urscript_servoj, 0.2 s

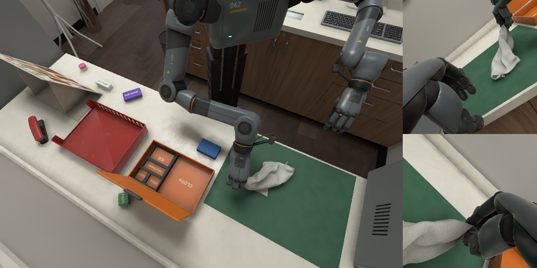R joints 24 28 -42 101 -6 -86 76, 607 -162 83, 13 -6 -99, 87 -46 14, 0, tips 18 47 119, 25 61 125, 6 59 124, -13 54 121. L joints -6 77 -15 134 60 -33 8, 489 223 148, 19 -17 -97, -75 61 -26, 36, tips 17 -21 123, 26 -73 125, 6 -73 125, -15 -73 121. Torso joints 797. Base. Camera 747 -298 800, -45 5 -89, 22 97 -5
servoj([0.4222, 0.4917, -0.7285, 1.7578, -0.1130, -1.5023, 1.3251]) # right
rq_move(255) # right
set_thumb([0.018, 0.047, 0.119]) # right
set_index([0.025, 0.061, 0.125]) # right
set_middle([0.006, 0.059, 0.124]) # right
set_ring([-0.013, 0.054, 0.121]) # right
servoj([-0.1127, 1.3413, -0.2605, 2.3321, 1.0427, -0.5687, 0.1426]) # left
rq_move(159) # left
set_thumb([0.017, -0.021, 0.123]) # left
set_index([0.026, -0.073, 0.125]) # left
set_middle([0.006, -0.073, 0.125]) # left
set_ring([-0.015, -0.073, 0.121]) # left
set_torso([0.797])
set_base([0.000, 0.000, 0.0000])

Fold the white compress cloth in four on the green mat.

servoj([0.3629, 0.5486, -0.7056, 1.8262, -0.1045, -1.4932, 1.3158]) # right
set_thumb([0.021, 0.070, 0.107]) # right
set_index([0.023, 0.039, 0.116]) # right
set_middle([0.006, 0.048, 0.119]) # right
servoj([-0.1133, 1.3436, -0.2580, 2.3324, 1.0458, -0.5685, 0.1422]) # left
